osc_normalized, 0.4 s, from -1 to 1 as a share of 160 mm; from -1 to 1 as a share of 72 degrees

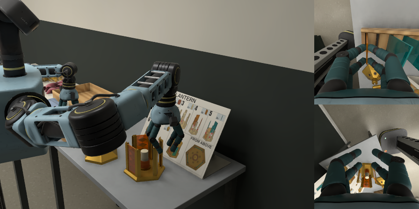R 427 -291 271, 0 0 -100, -98 18 0, 22, tips 18 -19 131, 19 20 131, -19 19 131, -19 -19 131. L 254 394 140, -10 -3 -99, 96 26 -11, 0, tips 19 9 131, 19 -7 132, -19 -7 131, -19 9 131. Base. Camera 61 -1004 704, 40 84 -35, 90 -43 1

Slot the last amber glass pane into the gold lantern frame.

[0.000, 0.000, 0.000, 0.000, 0.000, 0.000, 0.60, 0.000, 0.000, 0.000, 0.000, 0.000, 0.000, 0.000, 0.000, 0.000, 0.000, 0.000, 0.000, 0.098, -0.075, 0.456, 0.000, -0.001, -0.010, 1.00, 0.000, -0.032, -0.016, 0.000, 0.049, -0.029, 0.000, 0.049, -0.028, 0.000, -0.049, -0.028, 0.000, 0.000, 0.000]
